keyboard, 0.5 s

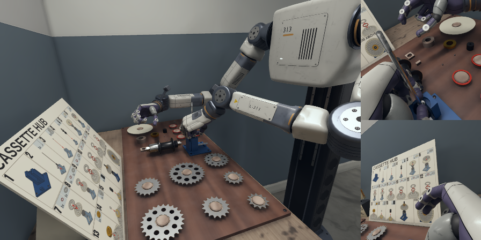R -151 268 731, 20 39 -90, -87 -36 -35, 50, tips 15 14 124, 24 79 126, 6 80 125, -10 40 66, -22 39 60. L 32 317 683, -3 93 38, 100 5 -3, 2, tips 17 -33 106, 19 -56 107, 6 -43 72, -10 -40 64, -21 -39 57. Base. Camera 1210, -2 34 94, 100 5 0

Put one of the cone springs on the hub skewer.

R> d3 f2 s7 i5 q6 j5 L> z4 thumb 0 3 0 index 0 -4 0
